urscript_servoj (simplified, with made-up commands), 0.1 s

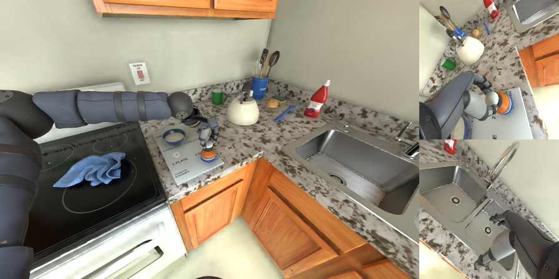R joints 99 121 -60 125 -99 98 -138, 253 -561 192, 0 0 -100, 71 -71 0, 96, tips 15 -12 123, 21 106 124, 4 106 125, -13 107 122, -28 104 102. L joints 109 33 -105 102 81 -52 42, 562 40 84, 0 0 -100, -82 57 0, 30, tips 15 -23 124, 24 -67 126, 5 -68 125, -10 -43 56, -22 -42 51. Torso joints 645. Base. Head 4 39. Camera 135 6 447, 78 5 -63, 7 -100 0
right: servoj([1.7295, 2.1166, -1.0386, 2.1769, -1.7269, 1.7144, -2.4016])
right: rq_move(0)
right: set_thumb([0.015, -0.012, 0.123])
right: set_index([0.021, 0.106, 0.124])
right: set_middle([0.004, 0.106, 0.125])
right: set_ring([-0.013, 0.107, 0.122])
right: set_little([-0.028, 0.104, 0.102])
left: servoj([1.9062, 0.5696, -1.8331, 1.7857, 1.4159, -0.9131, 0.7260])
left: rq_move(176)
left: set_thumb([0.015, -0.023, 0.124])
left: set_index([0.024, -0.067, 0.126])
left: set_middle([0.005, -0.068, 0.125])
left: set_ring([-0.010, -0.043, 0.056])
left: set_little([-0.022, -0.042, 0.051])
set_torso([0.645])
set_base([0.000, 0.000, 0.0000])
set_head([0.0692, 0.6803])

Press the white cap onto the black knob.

right: servoj([1.7285, 2.1149, -1.0381, 2.1758, -1.7271, 1.7150, -2.4013])
left: servoj([1.9046, 0.5670, -1.8319, 1.7798, 1.4228, -0.9153, 0.7199])
left: rq_move(214)
left: set_thumb([0.016, -0.032, 0.122])
left: set_index([0.023, -0.062, 0.125])
left: set_middle([0.005, -0.064, 0.124])
set_base([0.000, 0.000, -0.0002])
set_head([0.0667, 0.6803])
